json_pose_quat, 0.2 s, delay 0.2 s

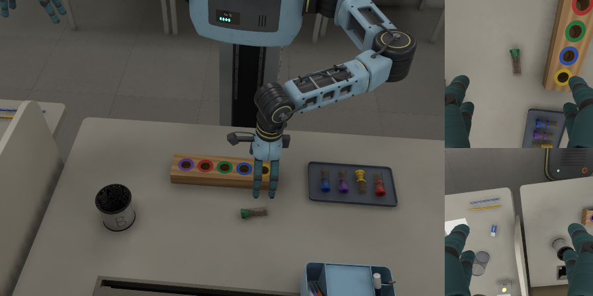R 324 -489 427, 0 0 -100, 0 100 0, 112, tips 19 -66 131, 19 66 131, -19 66 131, -19 -66 131. L 510 118 181, 2 -5 -100, -98 -21 -1, 112, tips 19 66 131, 19 -66 131, -19 -66 131, -19 66 131. Base. Camera 1200 158 1052, -64 -13 -75, -20 98 0
{"right": {"position": [0.324, -0.489, 0.427], "rotation": [0.001, -0.001, -1.000, -0.001], "gripper": 0.112, "thumb": [0.019, -0.066, 0.131], "index": [0.019, 0.066, 0.131], "middle": [-0.019, 0.066, 0.131], "ring": [-0.019, -0.066, 0.131]}, "left": {"position": [0.510, 0.118, 0.181], "rotation": [0.011, 0.779, -0.627, 0.023], "gripper": 0.112, "thumb": [0.019, 0.066, 0.131], "index": [0.019, -0.066, 0.131], "middle": [-0.019, -0.066, 0.131], "ring": [-0.019, 0.066, 0.131]}, "base": [0.000, 0.000, 0.000]}

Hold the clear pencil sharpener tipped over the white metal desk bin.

{"right": {"rotation": [0.001, 0.000, -1.000, 0.000]}, "left": {"position": [0.507, 0.126, 0.179], "rotation": [0.002, 0.784, -0.621, -0.001]}}
